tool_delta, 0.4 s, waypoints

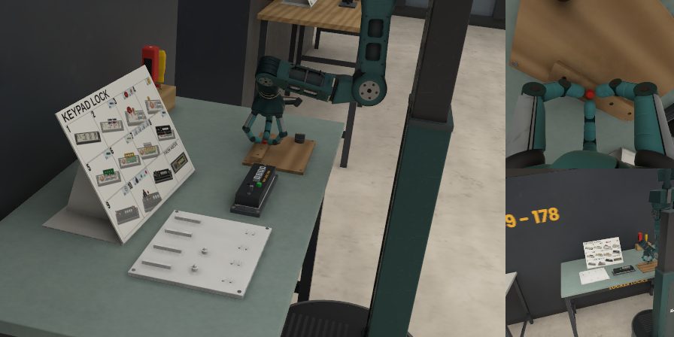R 98 718 1822, 0 100 0, -16 0 -99, 21, tips 0 -18 137, 16 10 137, -16 9 137. Base. Camera 744, 4 40 91, 100 -9 0

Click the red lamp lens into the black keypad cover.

R500500503500500500493t500504500i496497500m504497500 B500500500
